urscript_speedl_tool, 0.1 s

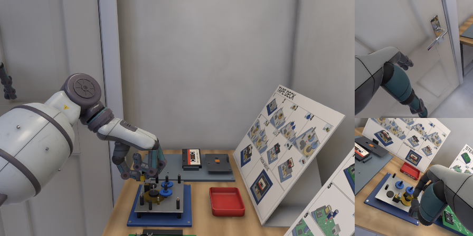R -87 331 639, 8 100 0, 99 -8 -8, 0, tips 24 44 133, 28 71 135, 9 56 79. L -550 161 826, 0 100 0, -31 0 -95, 119, tips 21 13 152, 30 -130 154, 6 -130 154. Camera 1215, 0 26 96, 100 1 0

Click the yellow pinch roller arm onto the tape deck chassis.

speedl(in_tool([-0.031, -0.003, 0.001, -0.02, -0.08, 0.95]), a=5) # right
rq_move(255) # right
set_thumb([0.000, 0.000, 0.000]) # right
set_index([0.000, 0.000, 0.000]) # right
set_middle([0.000, 0.000, 0.000]) # right
speedl(in_tool([0.000, 0.000, 0.000, 0.00, 0.00, 0.00]), a=5) # left
rq_move(0) # left
set_thumb([0.000, 0.000, 0.000]) # left
set_index([0.000, 0.000, 0.000]) # left
set_middle([0.000, 0.000, 0.000]) # left
